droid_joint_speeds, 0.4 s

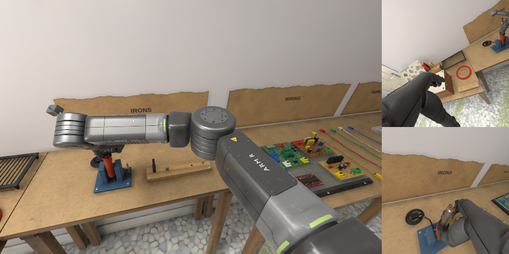R joints 98 10 -93 74 52 -94 131, 643 -41 158, 32 19 -93, 50 -87 0, 22, tips 14 28 124, 24 65 125, 6 66 125, -10 41 57, -21 41 52. L joints 32 108 12 108 107 -86 21, 357 432 392, 0 0 -100, -100 0 0, 96, tips 15 12 123, 21 -106 124, 4 -106 125, -13 -107 122, -28 -104 102. Torso joints 232. Base. Head -31 28. Camera 121 -44 560, 71 -45 -54, -51 -86 5

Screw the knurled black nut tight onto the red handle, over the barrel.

[-0.05, -0.37, 0.07, -0.59, 0.02, -0.39, 0.39, 0.92, 0.000, 0.000, 0.000, 0.000, 0.000, 0.000, 0.000, 0.000, 0.000, -0.002, 0.002, -0.001, 0.000, 0.000, 0.000, 0.00, 0.01, 0.01, 0.01, 0.00, 0.00, 0.01, 0.00, 0.000, 0.000, 0.000, 0.000, 0.000, 0.000, 0.000, 0.000, 0.000, 0.000, 0.000, 0.000, 0.000, 0.000, 0.000, 0.000, 0.000, 0.000, 0.000, 0.00, 0.00]
